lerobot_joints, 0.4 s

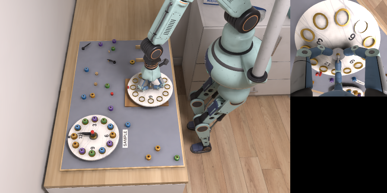R joints -24 32 114 -4 29 -68, 404 187 59, 0 0 -100, -10 99 0, 31, tips 0 -25 133, 20 11 133, -21 10 133. Torso joints 309. Base. Camera 469 1031 1126, -3 -59 -81, -100 4 0
{"j1.pos": -24.1, "j2.pos": 32.3, "j3.pos": 113.7, "j4.pos": -4.1, "j5.pos": 29.4, "j6.pos": -68.4, "grip.pos": 22, "thumb_x.pos": 0.0, "thumb_y.pos": -24.8, "thumb_z.pos": 132.8, "index_x.pos": 19.9, "index_y.pos": 10.6, "index_z.pos": 133.0, "middle_x.pos": -20.6, "middle_y.pos": 10.4, "middle_z.pos": 132.7, "t1.pos": 308.9, "forward.pos": 0.0, "left.pos": 0.0, "turn_left.pos": 0.0}

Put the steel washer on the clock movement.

{"j1.pos": -24.1, "j2.pos": 33.3, "j3.pos": 113.7, "j4.pos": -4.3, "j5.pos": 28.3, "j6.pos": -68.2, "grip.pos": 21, "thumb_x.pos": 0.0, "thumb_y.pos": -26.0, "thumb_z.pos": 133.3, "index_x.pos": 20.5, "index_y.pos": 10.9, "index_z.pos": 132.6, "middle_x.pos": -21.1, "middle_y.pos": 10.7, "middle_z.pos": 132.5, "t1.pos": 308.9, "forward.pos": 0.1, "left.pos": 0.0, "turn_left.pos": 0.0}
